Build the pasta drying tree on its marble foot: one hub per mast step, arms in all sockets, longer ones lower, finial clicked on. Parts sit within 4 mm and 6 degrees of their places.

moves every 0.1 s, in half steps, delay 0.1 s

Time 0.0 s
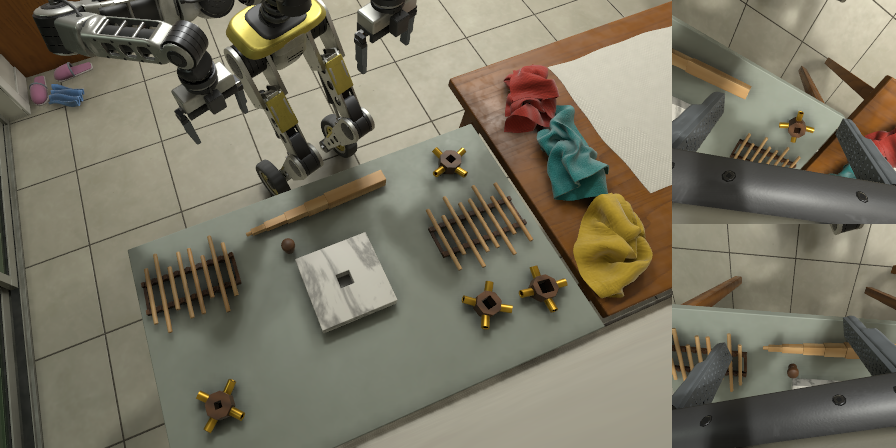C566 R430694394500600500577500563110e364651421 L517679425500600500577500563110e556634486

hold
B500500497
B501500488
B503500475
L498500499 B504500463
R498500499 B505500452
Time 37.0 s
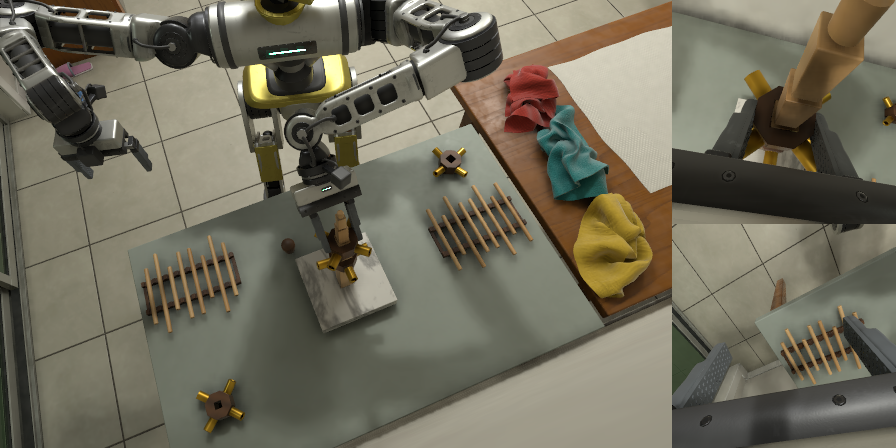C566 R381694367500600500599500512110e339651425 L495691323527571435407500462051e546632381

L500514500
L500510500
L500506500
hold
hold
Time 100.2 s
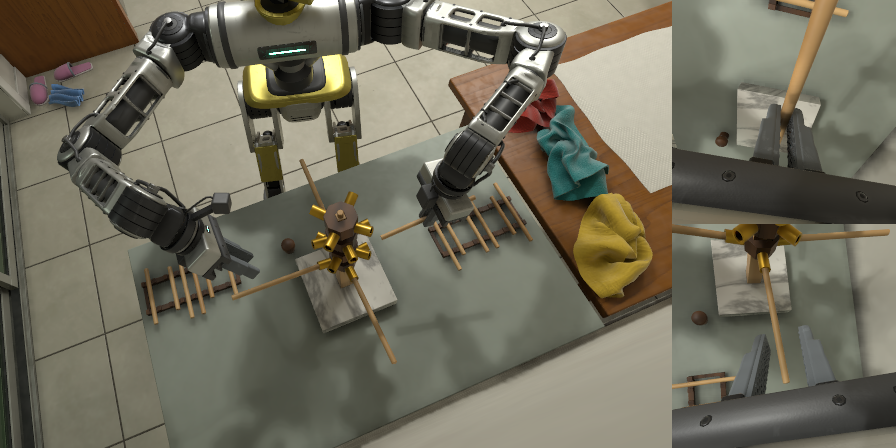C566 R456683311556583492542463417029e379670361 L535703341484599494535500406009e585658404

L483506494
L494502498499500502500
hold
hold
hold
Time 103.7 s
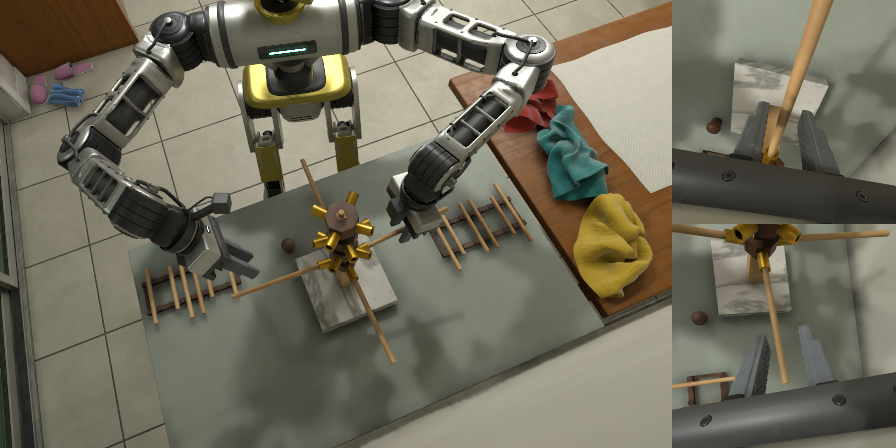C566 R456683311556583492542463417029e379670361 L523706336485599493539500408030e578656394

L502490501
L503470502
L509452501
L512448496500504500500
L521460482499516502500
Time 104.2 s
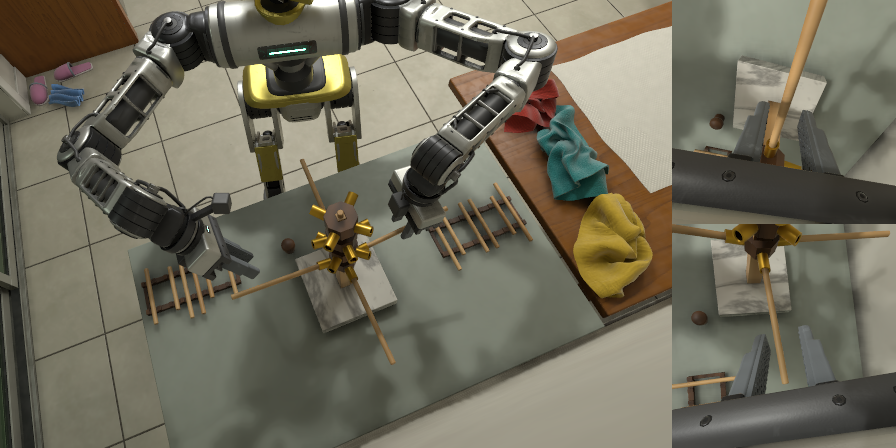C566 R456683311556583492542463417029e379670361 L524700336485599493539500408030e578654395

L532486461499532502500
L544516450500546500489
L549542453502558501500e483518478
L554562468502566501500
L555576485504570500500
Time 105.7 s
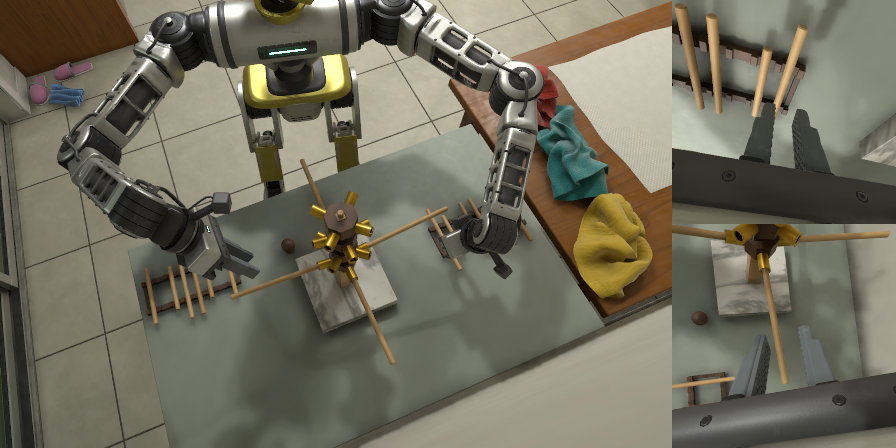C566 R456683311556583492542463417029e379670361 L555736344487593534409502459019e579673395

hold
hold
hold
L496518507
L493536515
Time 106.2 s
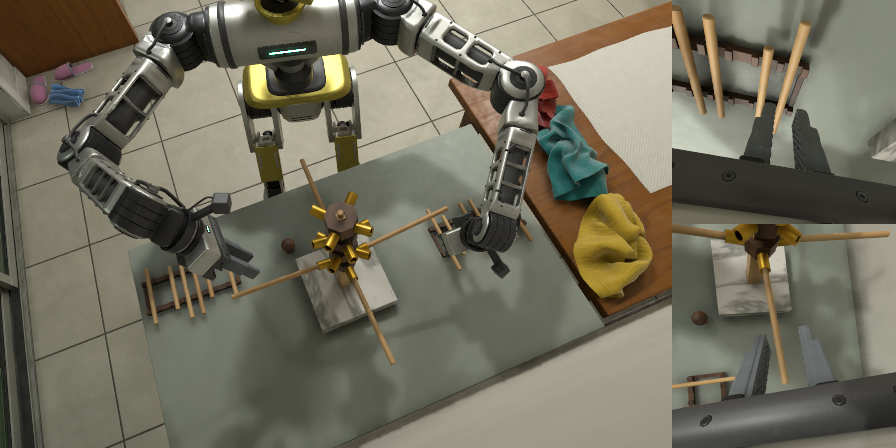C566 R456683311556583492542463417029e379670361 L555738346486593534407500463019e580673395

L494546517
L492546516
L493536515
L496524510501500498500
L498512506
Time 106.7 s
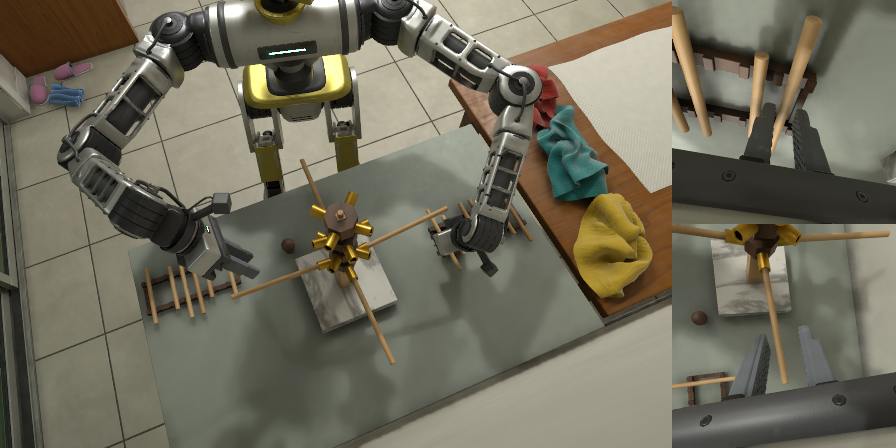C566 R456683311556583492542463417029e379670361 L553749350486593535407500463019e581678397

hold
hold
L500500500499500502481
hold
hold
hold
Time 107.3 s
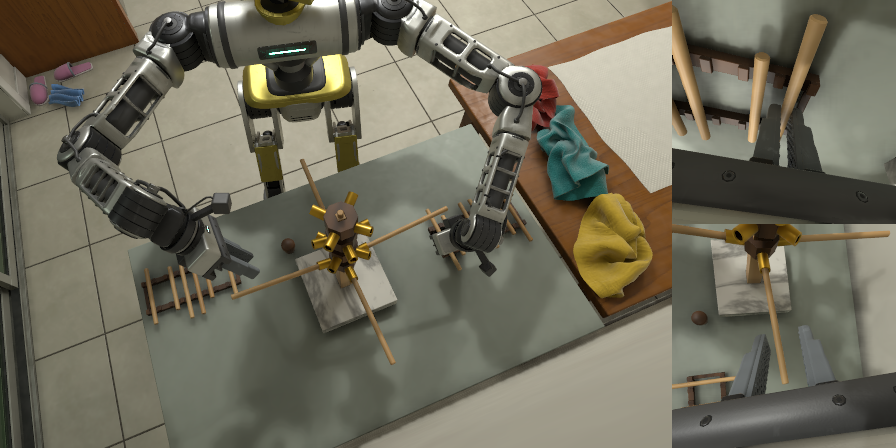C566 R456683311556583492542463417029e379670361 L553750350486593535407500463009e581679398

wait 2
L501480498
L500462496500498500500
L502454485497492501500e505476503
L506452468492484505500e503476499
L505446439484470507500e499480494
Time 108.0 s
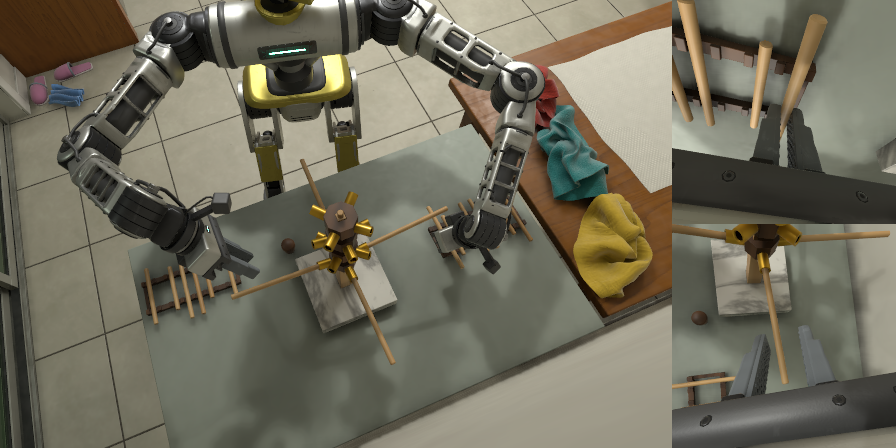C566 R456683311556583492542463417029e379670361 L554744349485593533408499460009e582676398

L500442417477460507500e495482492
L484432409473458505500e491478485
L470422413474460500500e489470484
L457412421475466498500
L451408431479474499500
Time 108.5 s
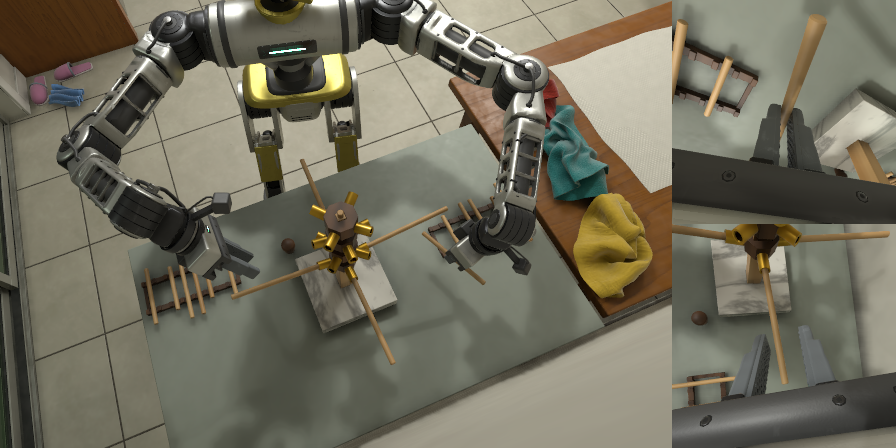C566 R456683311556583492542463417029e379670361 L552728330474596510425486436009e580669395

L447404441481478500500
L447402450483478504500
L451404457486478508500
L458410462487478509500e477462483
L462434474491480511500e485468490
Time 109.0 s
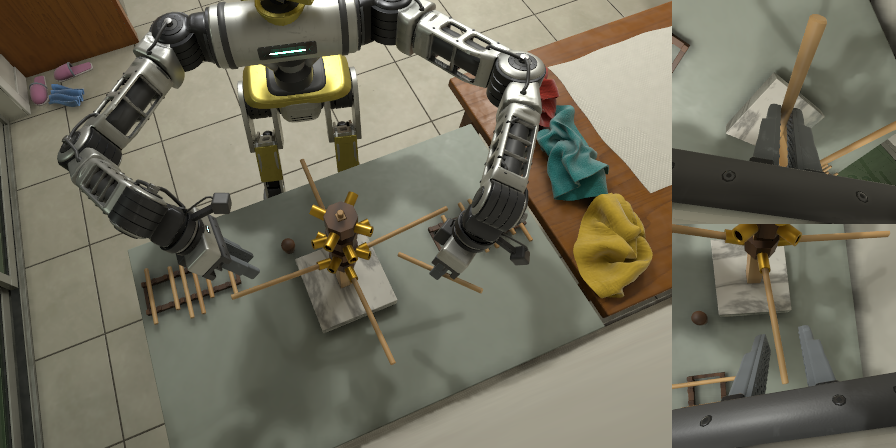C566 R456683311556583492542463417029e379670361 L537699312473595484445471422009e573660389

L468460487494484510500
L471486501496492507500
L473500509
L483504508
hold
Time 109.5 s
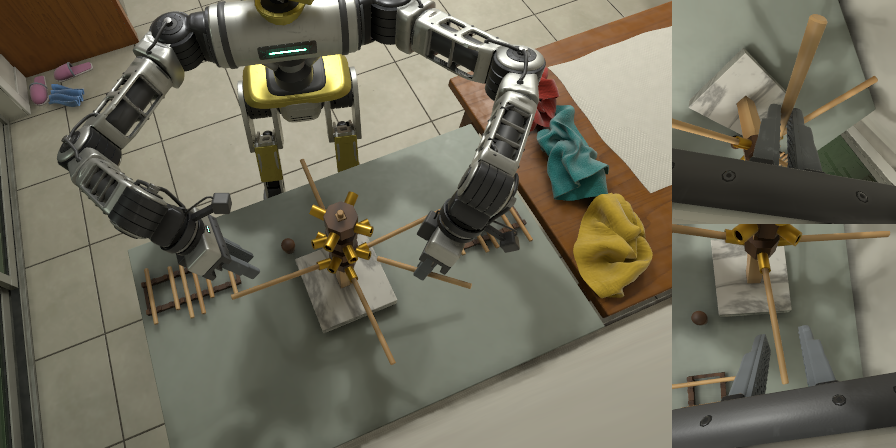C566 R456683311556583492542463417029e379670361 L528690309470592475456463418009e572656388

L500502500
hold
hold
L496500502501500503500
L493502503502500504500
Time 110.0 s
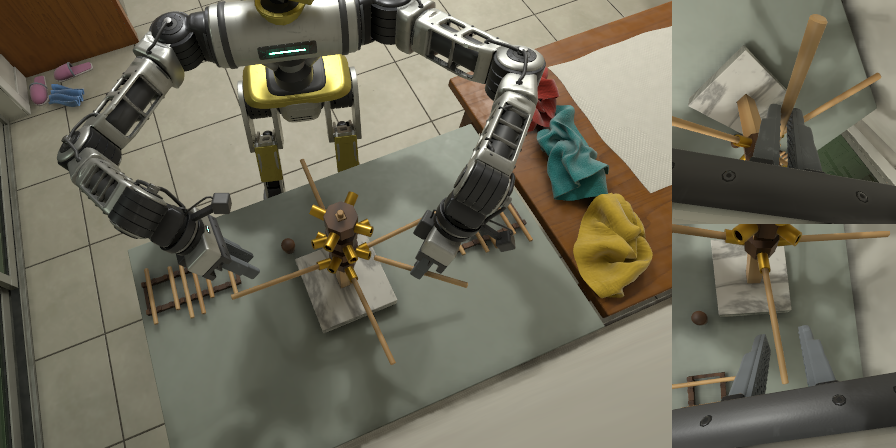C566 R456683311556583492542463417029e379670361 L528690310469592475456463418009e572656388

L493502503
L491502504
L491502504
L492502505
L492502505
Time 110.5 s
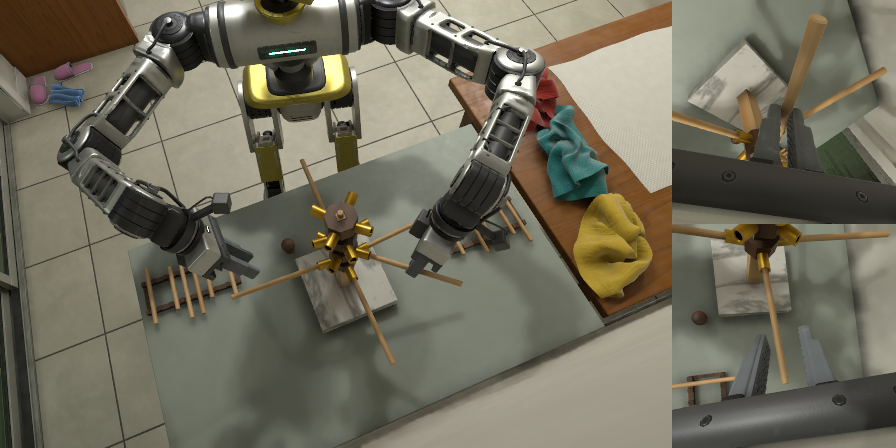C566 R456683311556583492542463417029e379670361 L525690311468592476457464418009e572656388

L491502504
L491502504
L491500504
L491500504
L491502504
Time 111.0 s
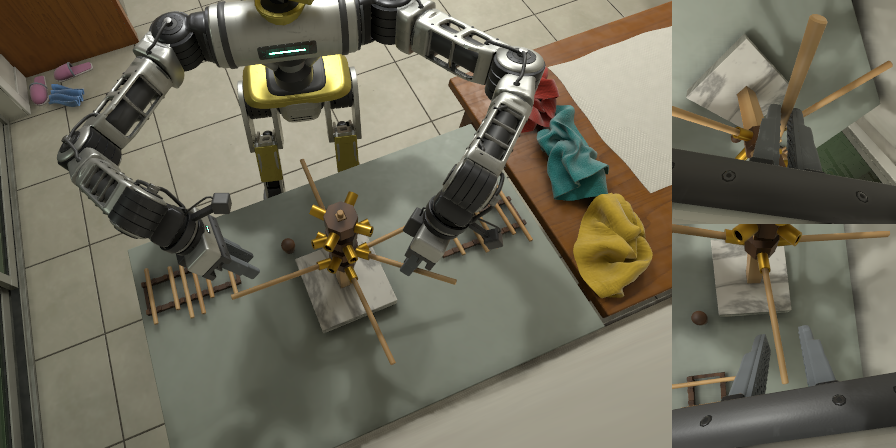C566 R456683311556583492542463417029e379670361 L523691312468592476457464418009e572656388

L491502504
L491502504
L490502505
L491502506
L493502503
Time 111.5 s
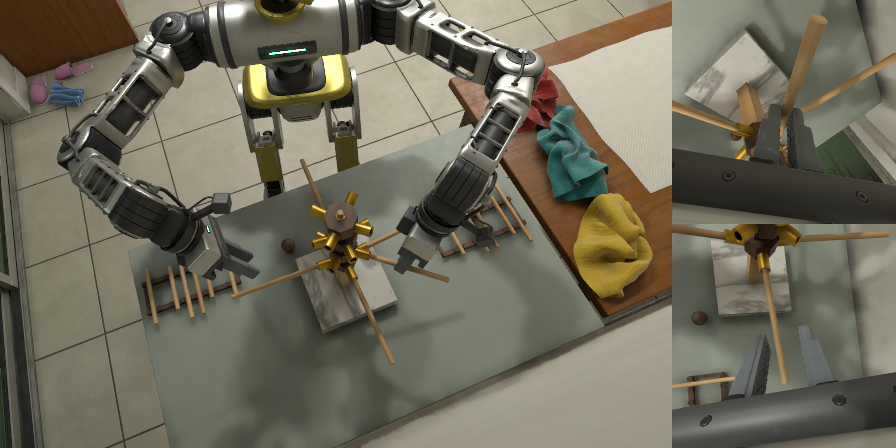C566 R456683311556583492542463417029e379670361 L520692313468592476457463418009e572657388

L494502501
L494500501
hold
hold
hold
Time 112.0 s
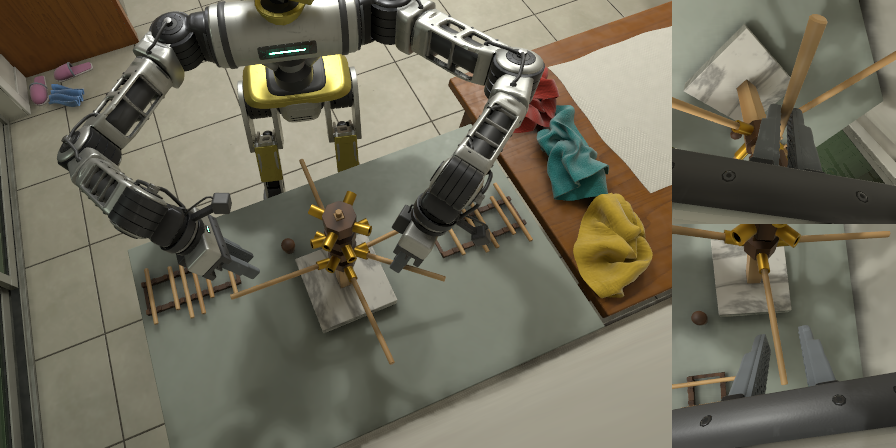C566 R456683311556583492542463417029e379670361 L519692313468592476457463418009e572657388

L500500500500500500521
hold
hold
hold
R495504504500506500500 L503492502
R485512512501514498500 L510476506
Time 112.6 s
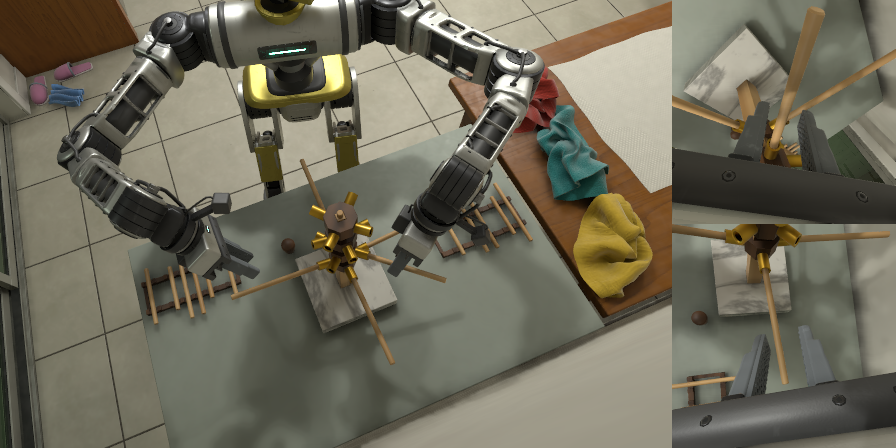C566 R456683311556583492542463417029e379670361 L519692313468592476457463418030e572657388

R471524520505528496500 L516460512
R453540525507544493500 L519452514
R438556527511556490489 L531462522e518484523
R424568527515566488500 L549484531e533494537
R417578523516570486500 L567512540e546512550
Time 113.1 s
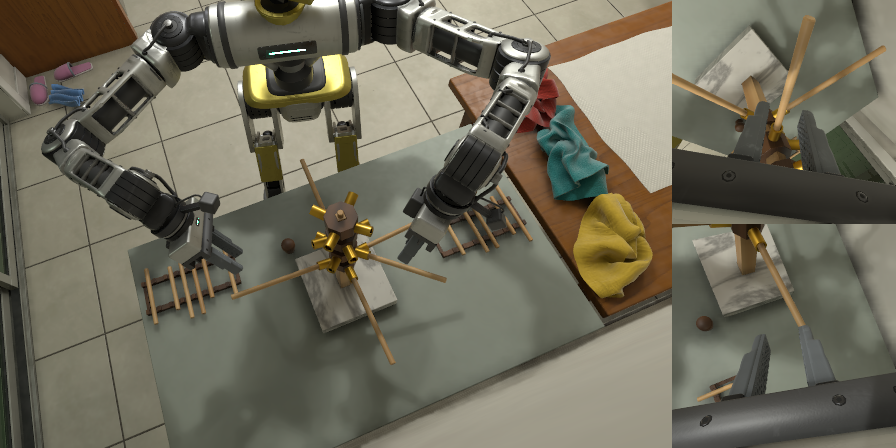C566 R446692316555581477511467406024e364676371 L524682317468592476457463418030e574653391

R414582519517572485500 L580538546e553526559
R413584518517574485500 L586556547e553532569
R411586517515574484500 L585564549
R408588518513572482500 L583566548
R409586521511570483500 L582568547
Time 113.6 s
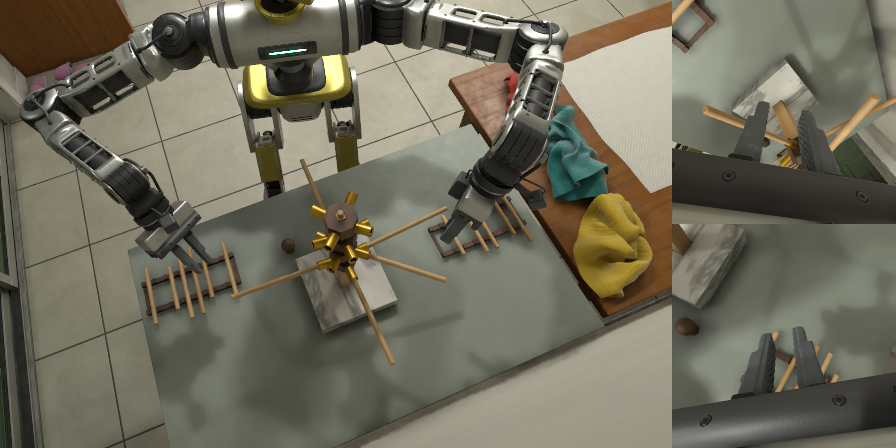C566 R422715322542578455444484419018e346679395 L545693329468592476457463418030e588660408

R418580522508564484500 L578568545
R430570522504556486500 L571564540
R448556519502542489500 L558552532
R469540511502526494500 L540536523
R485526505500514496500 L523520512
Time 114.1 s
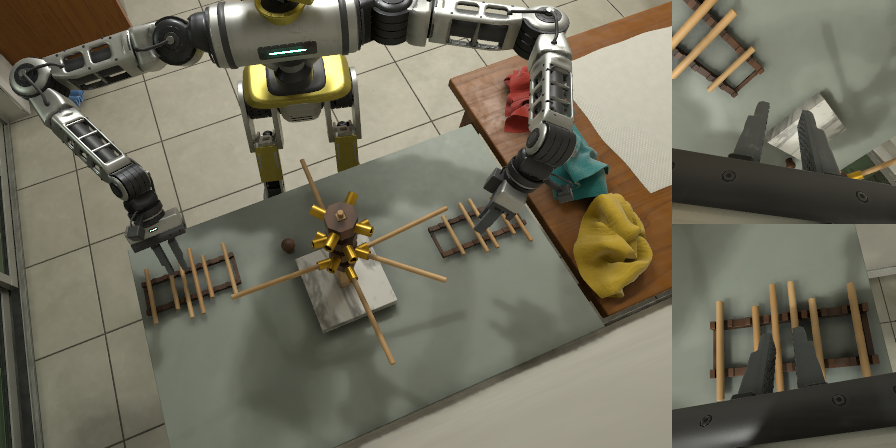C566 R401735327524577441408498461018e339674410 L565710341468592476457463418030e594667425

R494512501 L510508504
L502502501
hold
R500500500
R500510496
R502530489501500503500
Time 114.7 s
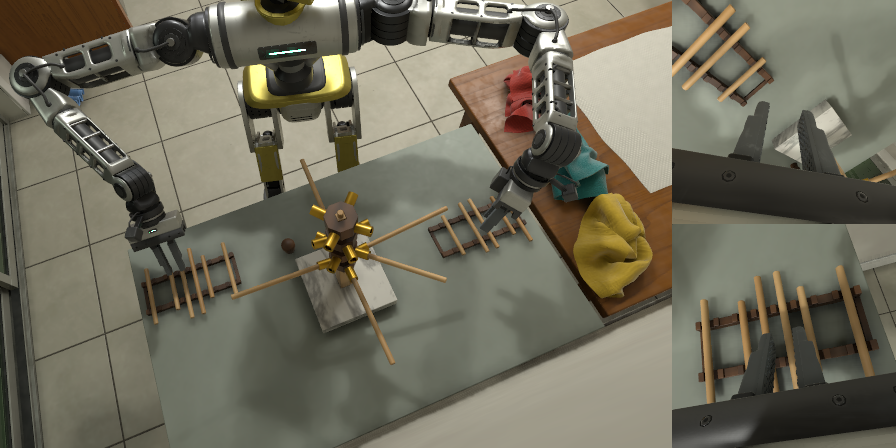C566 R399739328522576439406500466018e339674410 L568713343468592476457463418030e595668427

R505544484
R507548481
R505542484
R505530489e508514484
R502516494
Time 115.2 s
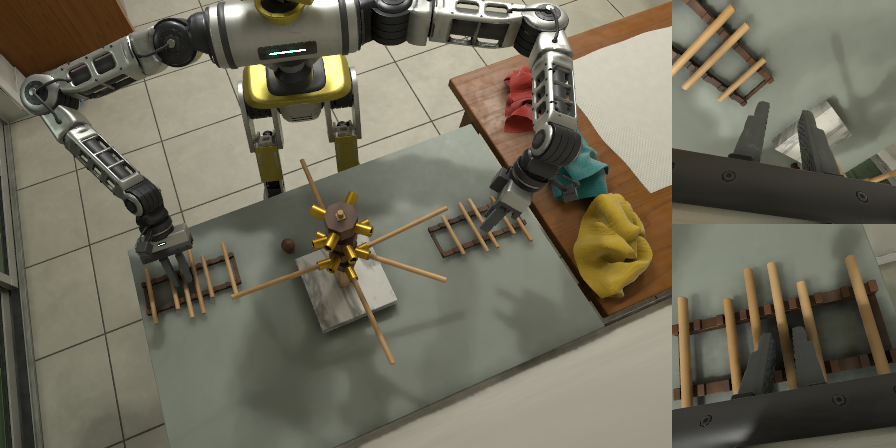C566 R401749324521577440406499466018e342682405 L568713343468592476457464418030e595668427

hold
R500502500
R500500500500500500481
hold
R500500500
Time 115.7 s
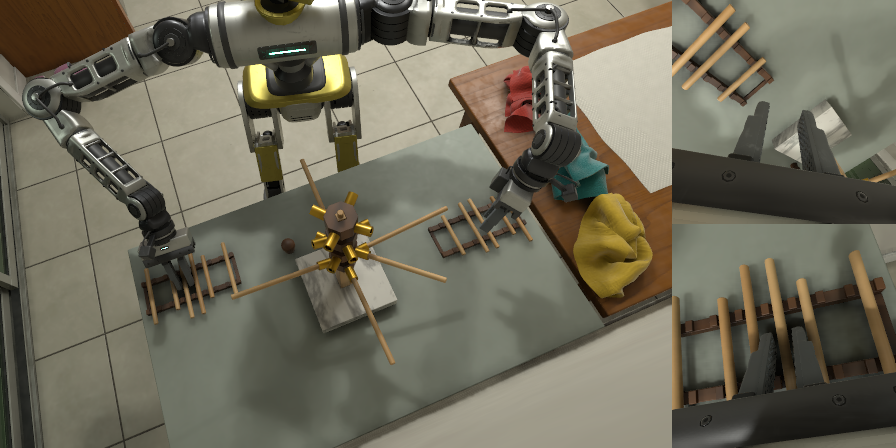C566 R401751323521577440406499466017e342682404 L568713343468592476457463418030e595667427

hold
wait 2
R500482500
R503462499500498500500
R514444497502492501500
R528434497506486502500
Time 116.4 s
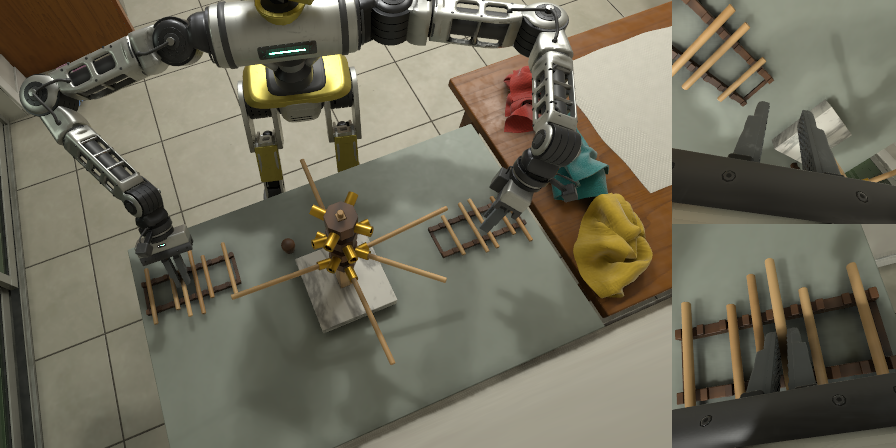C566 R402746323522577440406499465008e342681405 L568713343468592476457463418030e595667427

R555426499512474503500
R578420504517462503500
R589416513518456502500
R589416523516454501500
R588418532513456501500
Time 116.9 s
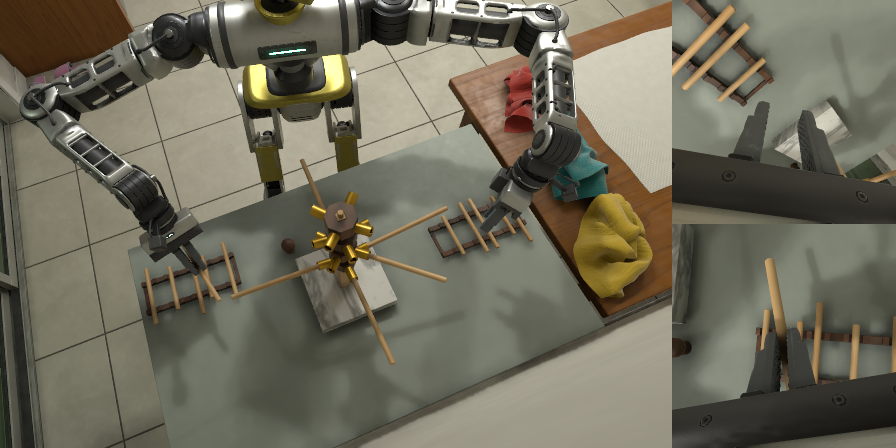C566 R417726324534583457419502441008e345680396 L568713343468592476457464418030e595667427

R588418537513458501500e540490433
R586418540508462503500e544484433
R583418541502464504500e548482436
R583420541500468504500e552478436
R582426535497474505500
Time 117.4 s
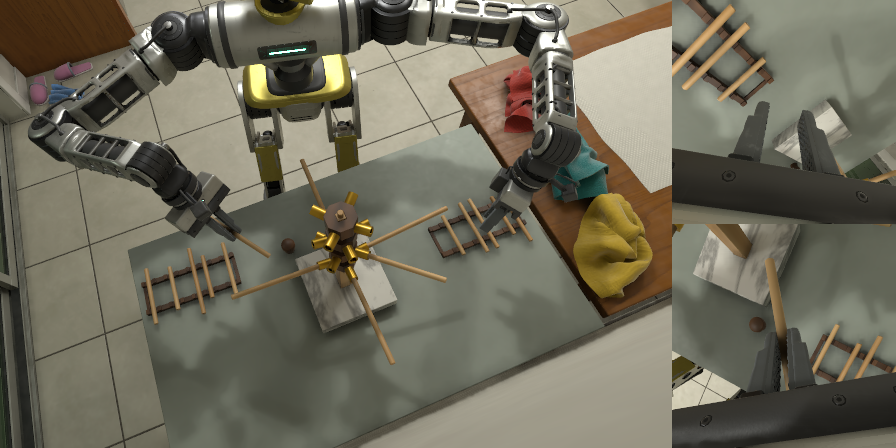C566 R441703334544587479447506415008e356677379 L568713343468592476457464418030e595667427

R573444523494482506500
R564464507492490505500
R548486495494496501500
R534502491
R517504492
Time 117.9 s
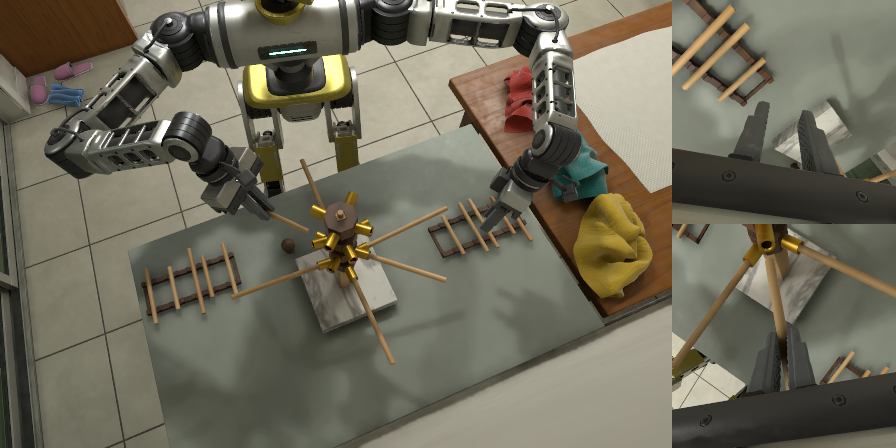C566 R461690339543589482461500408008e372671365 L568713343468592476457464418030e595667427

R505502496
hold
hold
R503500499
R506500499499500502500
R508500495
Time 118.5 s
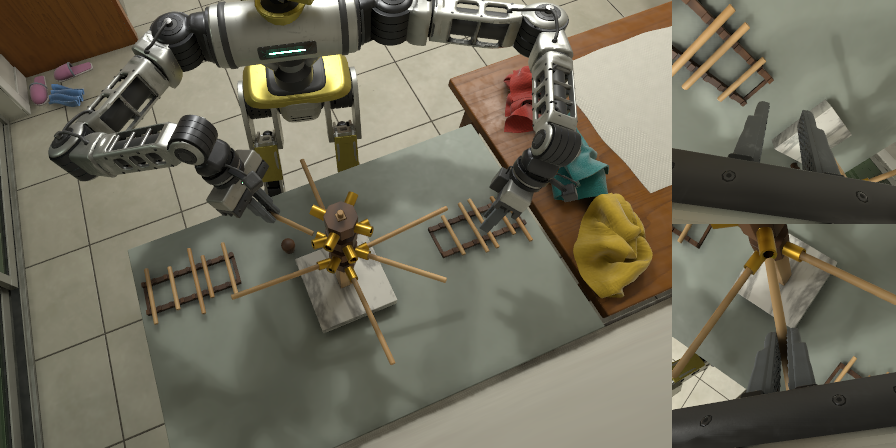C566 R462691338543588482461500408008e374671364 L568713343468592476457463418030e595667427

R509502496
R509502496
R509502496
R510502495
R510502495
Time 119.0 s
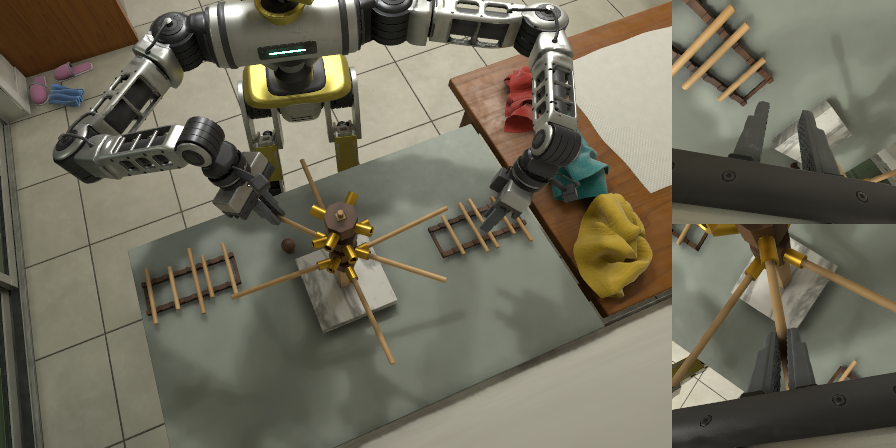C566 R465691337542589481461500408008e377671362 L568713343468592476457464418030e595667427

R509502496
R509502496
R509502496
R508502495
R508502495
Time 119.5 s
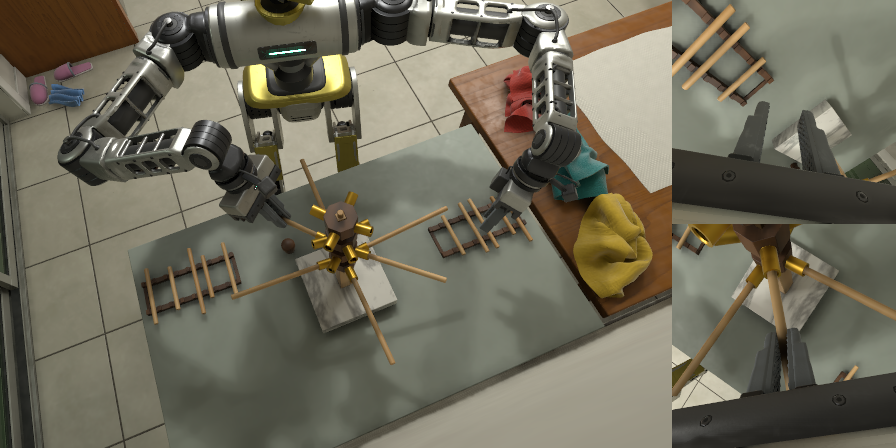C566 R467692336542589481461500408008e379671361 L568713343468592476457464418030e595667427

R509502496
R509502496
R509502496
R507502497
hold
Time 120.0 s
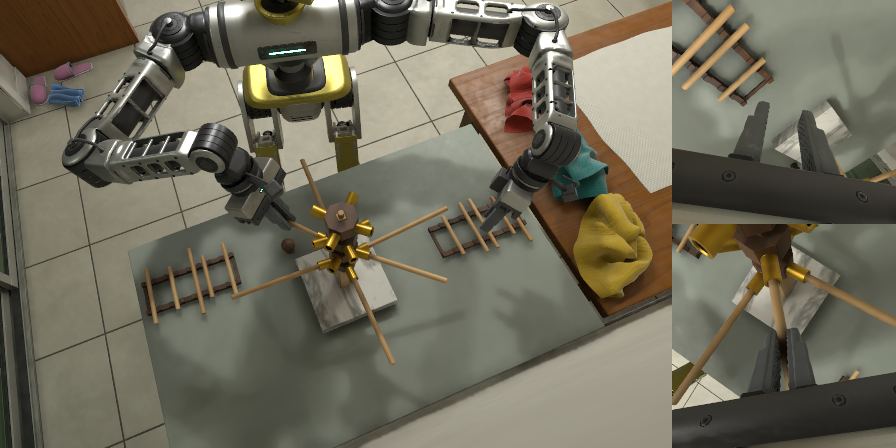C566 R470693335542589481461500408008e381671360 L568713343468592476457463418030e595667427

hold
hold
R500500500502500501521
hold
hold
hold
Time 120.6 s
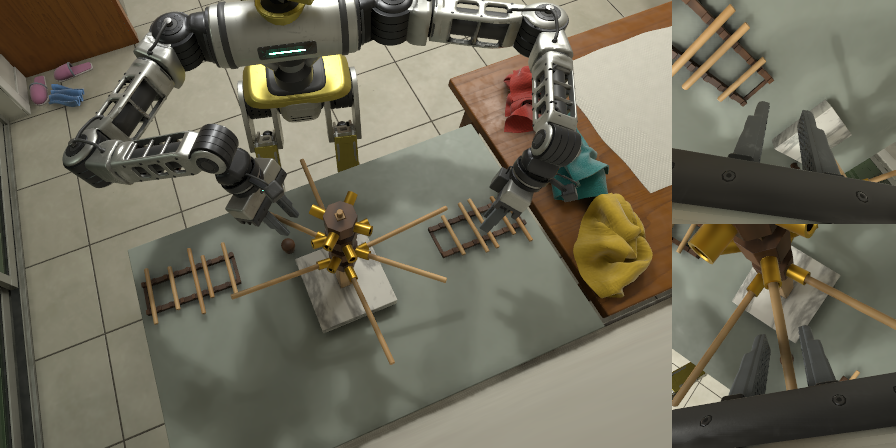C566 R470693335542589482460500408029e382671360 L568713343468592476457463418030e595667427

R496492502
R490476505
R481460507498500499500
R473448509
R460450500494504498500
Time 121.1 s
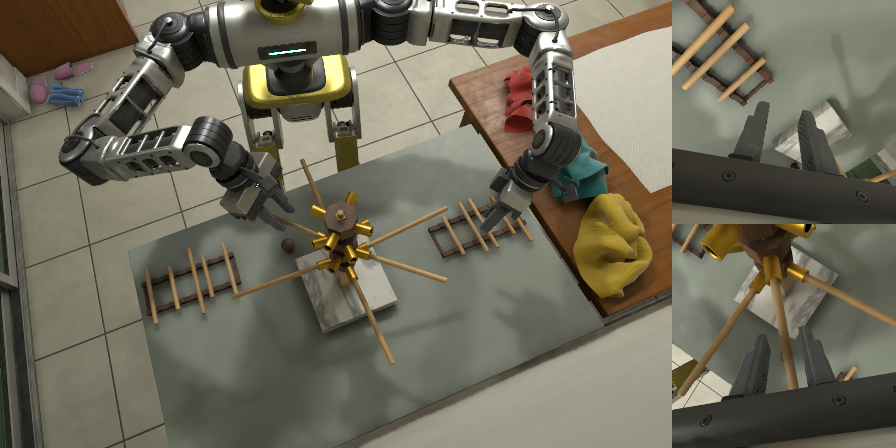C566 R468688336543589481461500408029e380669360 L568713343468592476457463418030e595667427

R441458489488512500500
R421484479491524504489
R408518473500540507500
R406552474512548510500
R407572479520550513500
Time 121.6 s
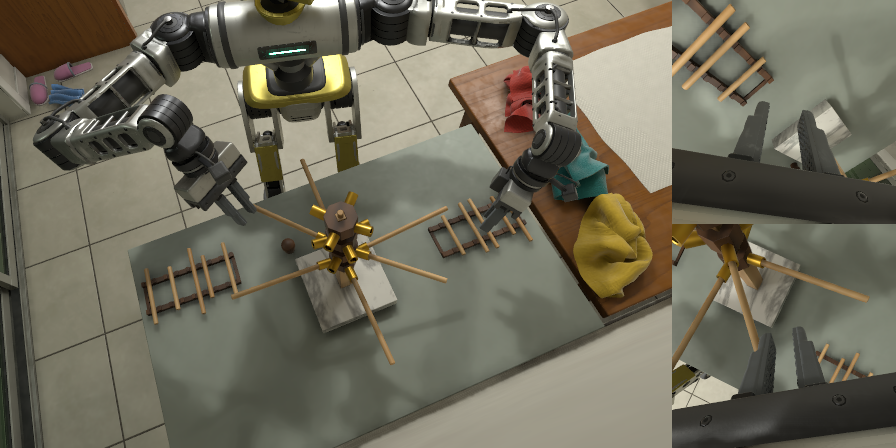C566 R450681332536588469444494417018e369666367 L568713343468592476457463418030e595667427

R414584483524548515500
R419590487526544514500
R425596491528540513500
R430598494526534514500
R435598494525528513500
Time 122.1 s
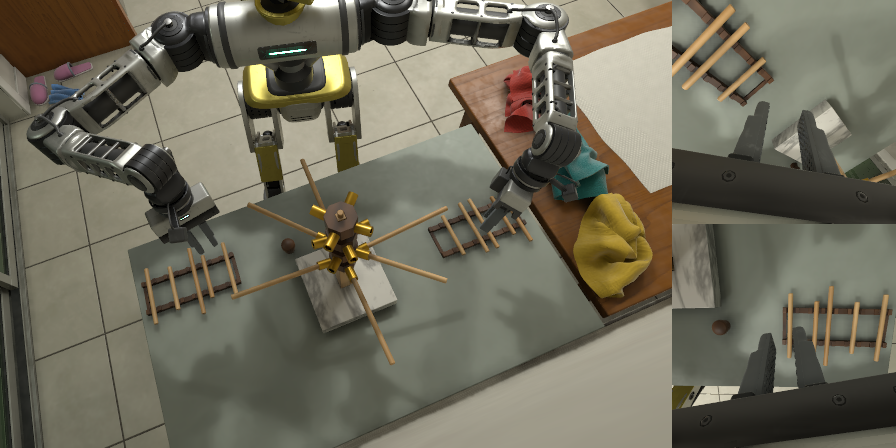C566 R427705328513597480414500448018e360673374 L568713343468592476457463418030e595667427

R438598494521524511500e489520514
R443596497516516508500
R452592498513510506500
R463576498510504504500
R478552498
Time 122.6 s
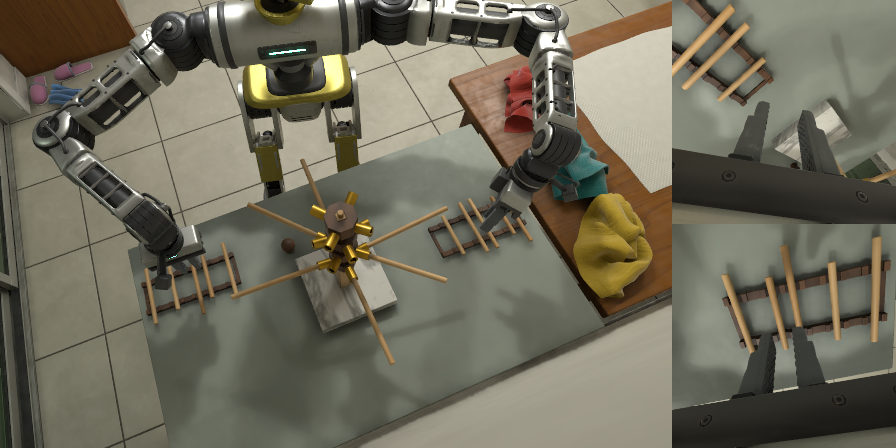C566 R411729326501600497406500465018e358679378 L568713343468592476457463418030e595667427

R489530498
R497512501499500502500
hold
hold
hold
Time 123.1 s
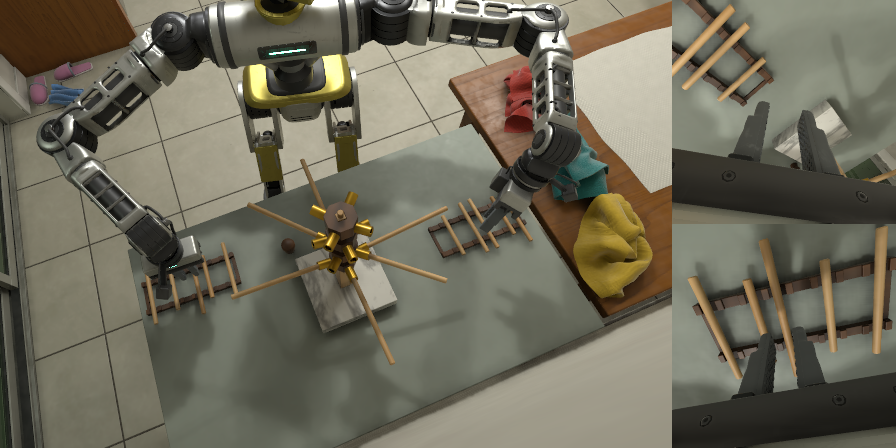C566 R407739326500600500406500466018e357682379 L568713343468592476457463418030e595667427

R500520500
R500540500503500499500
R500550500
R501548498
R500540500
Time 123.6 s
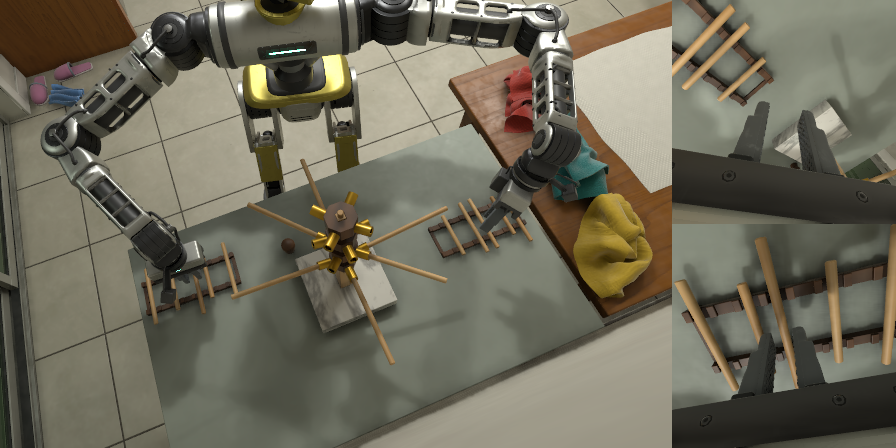C566 R407745326500600501406500466018e358684378 L568713343468592476457464418030e595667427

R499526502
R500512500
hold
hold
R500500500500500500481
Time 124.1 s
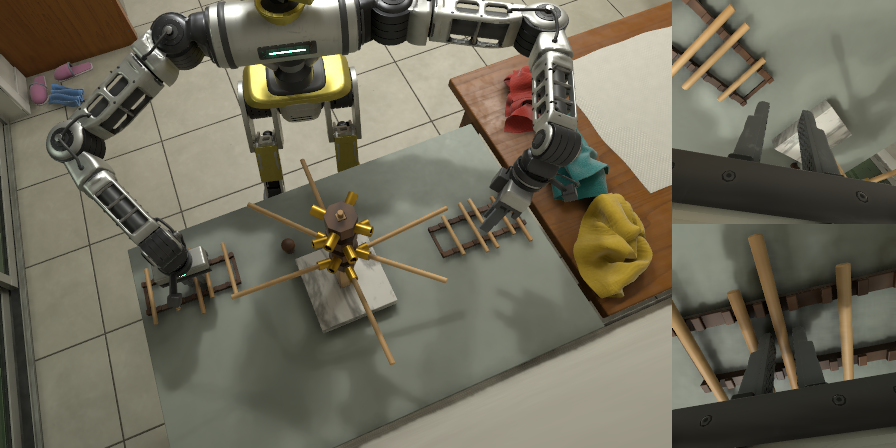C566 R407753326500600501406500466018e359687378 L568713343468592476457463418030e595667427

hold
hold
hold
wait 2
R500480500
R500458500498502499500
